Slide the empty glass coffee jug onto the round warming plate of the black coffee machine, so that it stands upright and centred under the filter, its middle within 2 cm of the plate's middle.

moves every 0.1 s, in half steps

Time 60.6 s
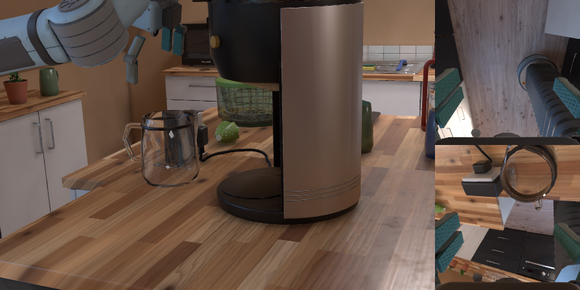C515 R471539527487590541451531418120e460517454 L302548650500600500592500460120e298502591

hold
R496502498495496496500
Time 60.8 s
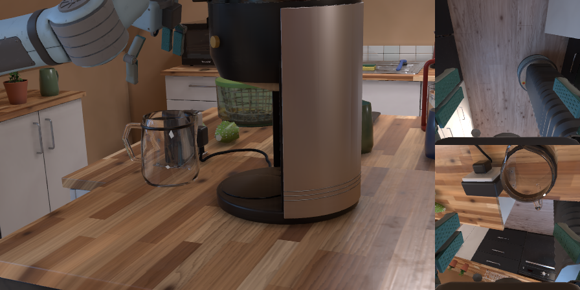C515 R471539527487590541451531418120e460517454 L302548650500600500592500460120e298502591

R489504497490492490497
R480506498484488484500
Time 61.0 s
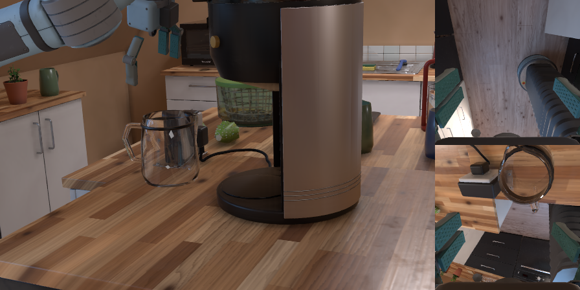C515 R470540526489592537455529416117e458510452 L302548650500600500592500460120e298502591

R476508498481484479486
R475508496480482477500
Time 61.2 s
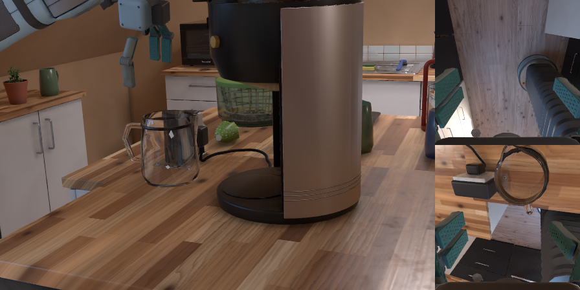C515 R467542526496596528464524410104e455500453 L302548650500600500592500461120e298502591

R476508495478480478478
R476510495478480478500
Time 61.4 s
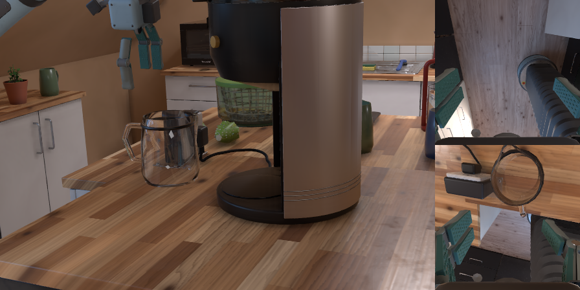C515 R465542526501598521471520406096e451491455 L302548650500600500592500461120e298502591

R477510497479482480479
R477510497479482480500
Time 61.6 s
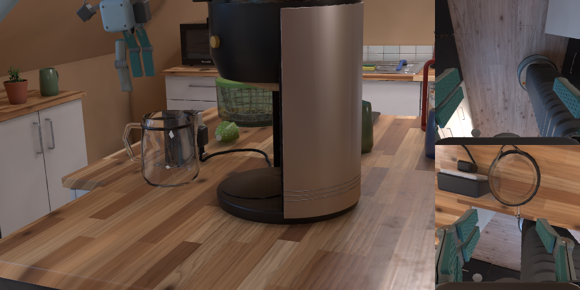C515 R462544525510599511481513403075e447483459 L302548650500600500592500461120e298502591

R476508495478482478479
R476508495482482480500
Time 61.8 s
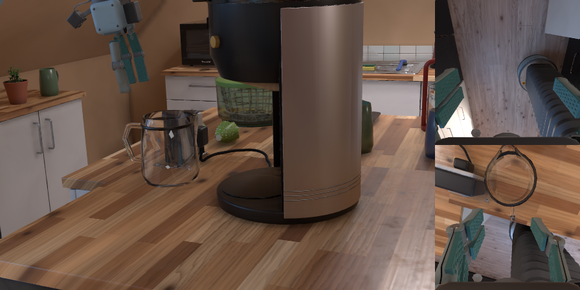C515 R459545525518598503488506401061e442476464 L302548650500600500592500461120e298502591

R480508498484484484500
R487504498490490490500
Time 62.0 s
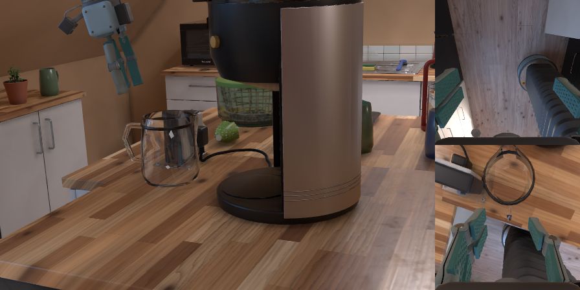C515 R457546525524597499494500400060e438471468 L302548651500600500592500461120e298502591

hold
hold
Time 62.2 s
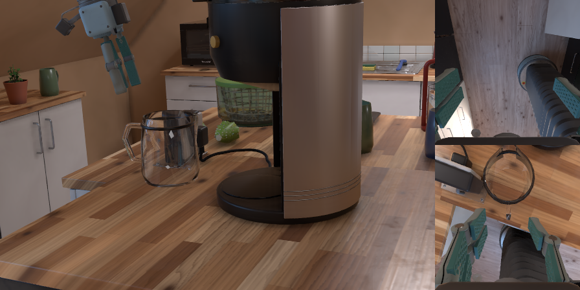C515 R457546525525597498494500400060e436469469 L302548651500600500592500461120e298502591

hold
hold
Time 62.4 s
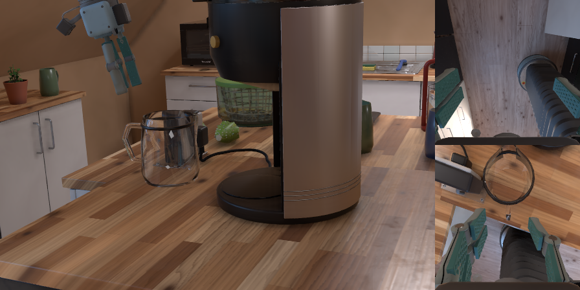C515 R457546524524597499494500400060e436469469 L302548650500600500592500461120e298502591

R500502500
R497512499
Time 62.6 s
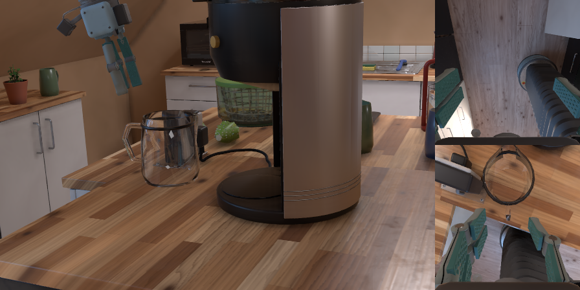C515 R457546524524597499494500400060e437469469 L302548650500600500592500461120e298502591

R497528499500500500494
R499546498
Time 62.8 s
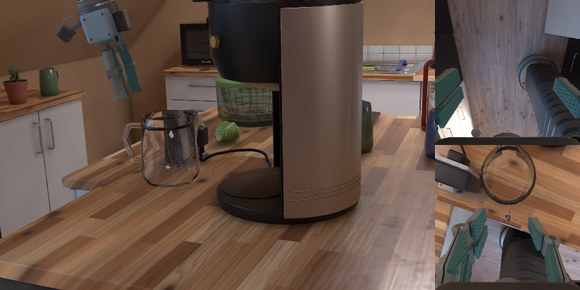C515 R457550524524597499494500400055e438471469 L302548650500600500592500461120e298502591

R499560498500500500487
R499560498
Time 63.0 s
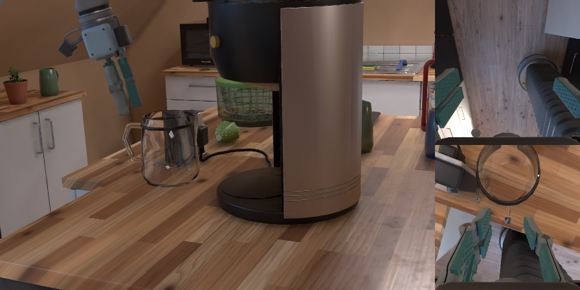C515 R457555524524597499494500400047e442474471 L302548650500600500592500461120e298502591

R499556498500500500492
R499542498
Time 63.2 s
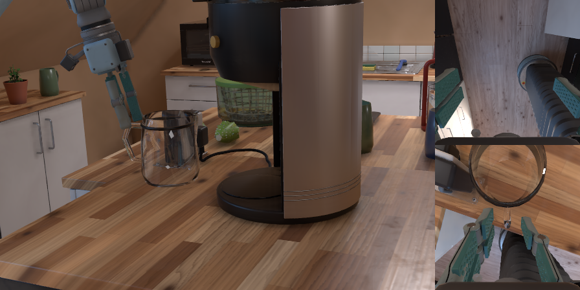C515 R457563524524597498494500400039e445477472 L302548650500600500592500461120e298502591

R497528499
R497514499
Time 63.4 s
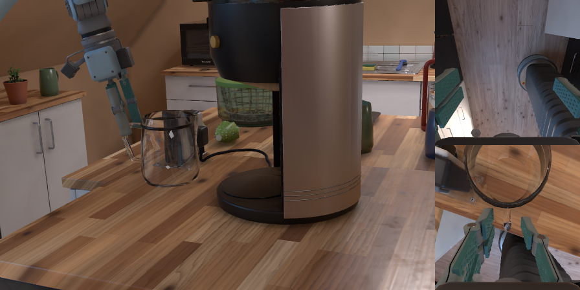C515 R457566524524597498494500400039e447478473 L302548650500600500592500461120e298502591

hold
hold
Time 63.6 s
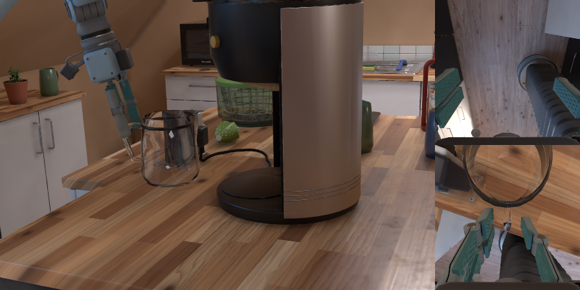C515 R457566524524597498494500400039e447479474 L302548650500600500592500461120e298502591

R500498500500500500473
hold
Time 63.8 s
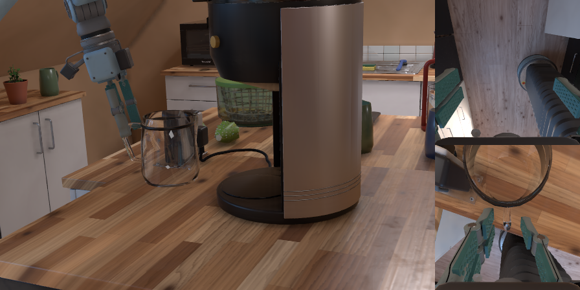C515 R457566524524597498494500400034e447479474 L302548650500600500592500461120e298502591

hold
R500500500
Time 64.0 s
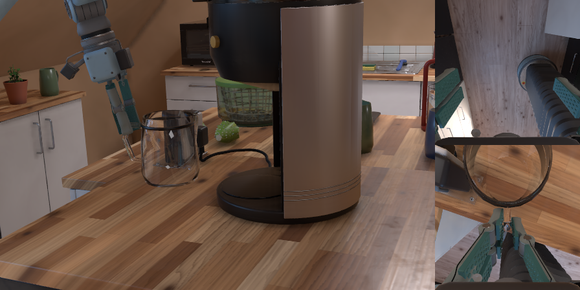C515 R457566524524597498494500400012e447479474 L302548650500600500592500461120e298502591

hold
R500500500
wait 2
R513500499501500490500
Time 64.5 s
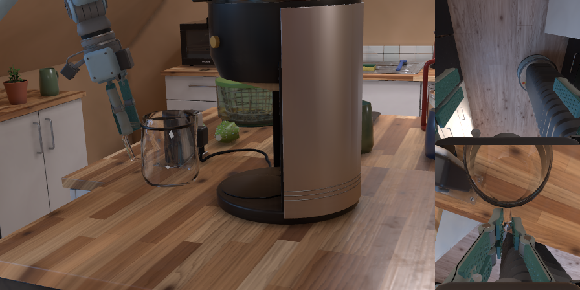C515 R457566524524597498494500400012e447479474 L302548650500600500592500461120e298502591

R529500497499498478500
R537502497498498469500
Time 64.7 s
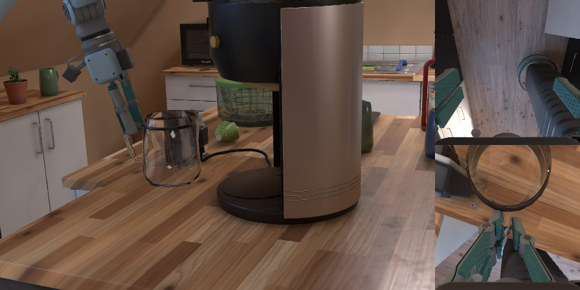C515 R460566524532595498495500400012e447478475 L302548650500600500592500461120e298502591

R545504495498498464500
R552504493499498462500
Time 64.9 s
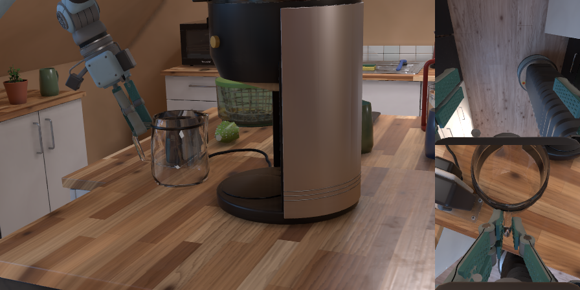C515 R464566523545589498496500400012e447478477 L301548650500600500592500461120e298502591

R553504495498498464500
R545504497498496469500
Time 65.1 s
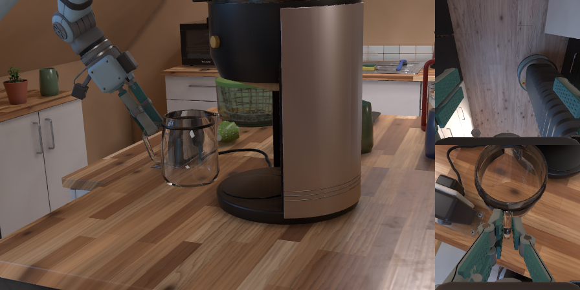C515 R469566523557582498496500400012e448479480 L301548650500600500592500461120e298502591

R534504499500498477505
R509502499499498487500
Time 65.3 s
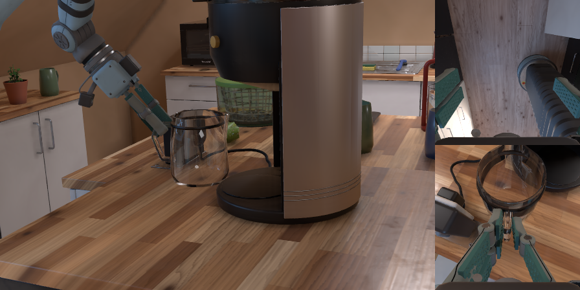C515 R473567523564577499498500400015e449480483 L302548650500600500592500460120e298502591

R490502499500500496500
hold
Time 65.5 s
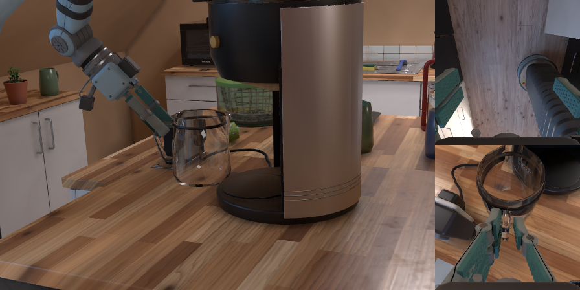C515 R472567523566575499498500400017e448479485 L302548650500600500592500460120e298502591

R495500499
R497500499
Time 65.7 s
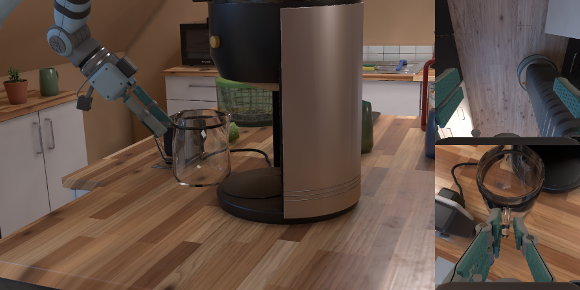C515 R472567523566575499498500400017e447479486 L302548651500600500592500460120e298502591

R499500498500500500483
R502500499
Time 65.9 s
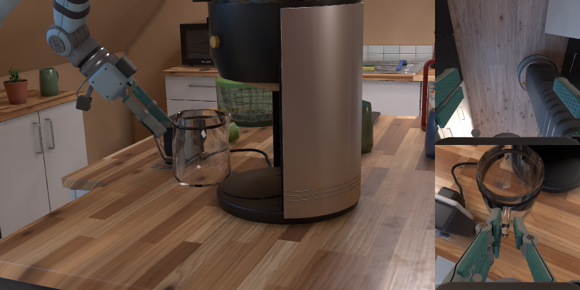C515 R471567523566575499498500400016e447478486 L302548650500600500592500461120e298502591

hold
hold
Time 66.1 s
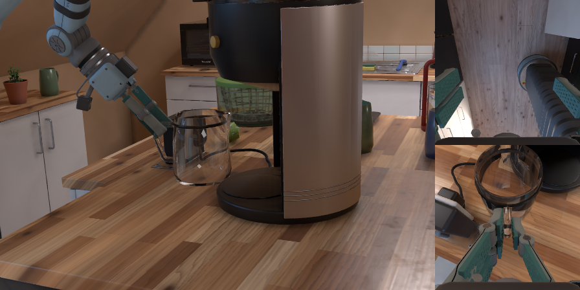C515 R472567523566575499498500400010e447479486 L302548650500600500592500461120e298502591

R500498500
R500488500
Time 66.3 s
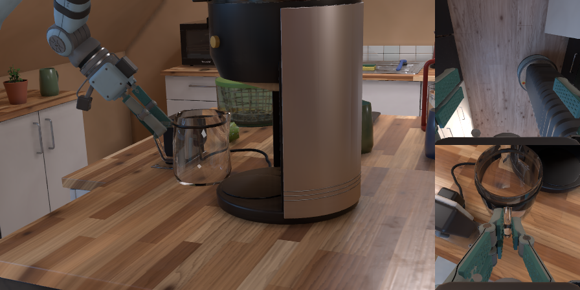C515 R472567523566575499498501400010e447479486 L302548650500600500592500461120e298502591

R500474500
R499458498
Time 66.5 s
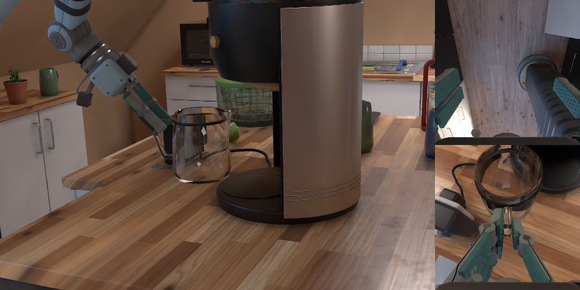C515 R472565523565576499498500400010e447478483 L302548651500600500592500461120e298502591

R497448499
R497456499
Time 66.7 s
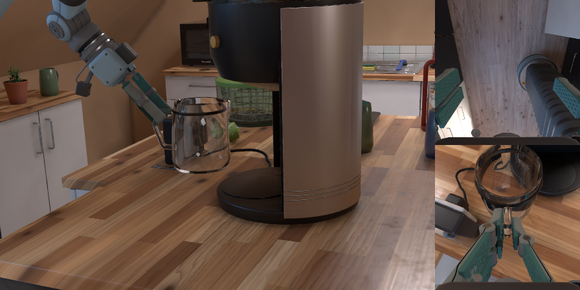C515 R472559523565576499498500400010e444475480 L302548650500600500592500461120e298502591

R499468498
R502484499
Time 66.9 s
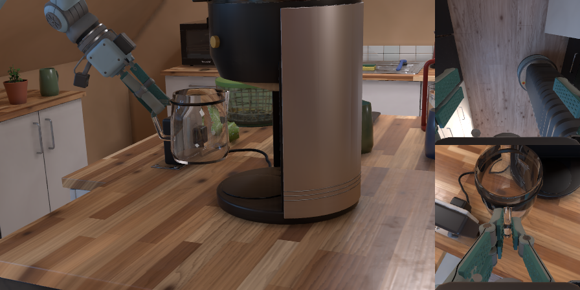C515 R471556523565576499498500400010e442473478 L302548650500600500592500460120e298502591

hold
hold
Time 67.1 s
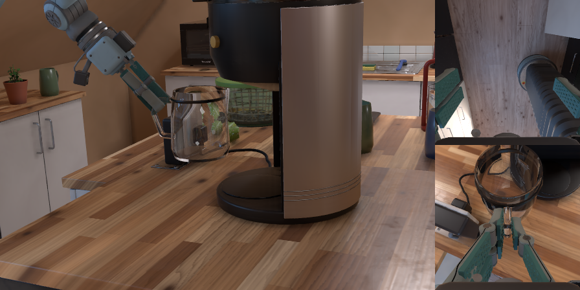C515 R472555523565576499498500400010e442473478 L302548650500600500592500460120e298502591

hold
R508496491499506498500
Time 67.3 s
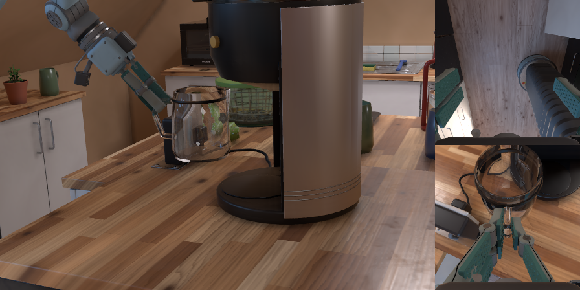C515 R472556523565576499498500400010e442473478 L302548650500600500592500461120e298502591

R520496479499514498500
R538496469501524497500
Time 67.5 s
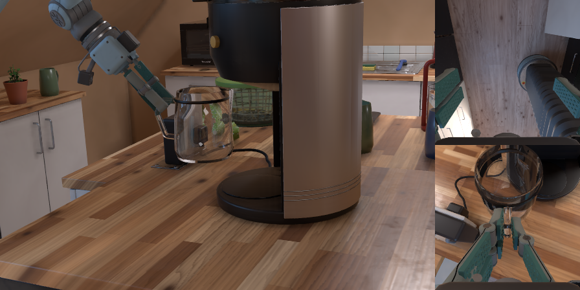C515 R474555521565576495493500400010e445476476 L302548651500600500592500461120e298502591

R552496458501532497500
R563500453499536498500
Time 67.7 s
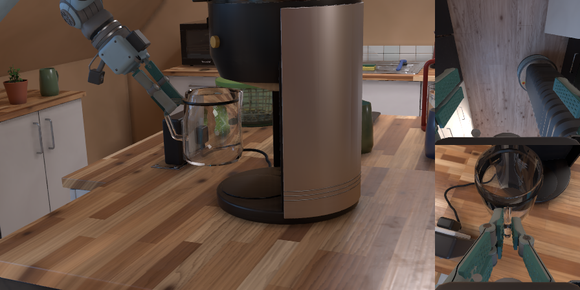C515 R480555517564576488481500402010e449481472 L302548650500600500592500461120e298502591

R565502449499536498500
R565504449500536496500
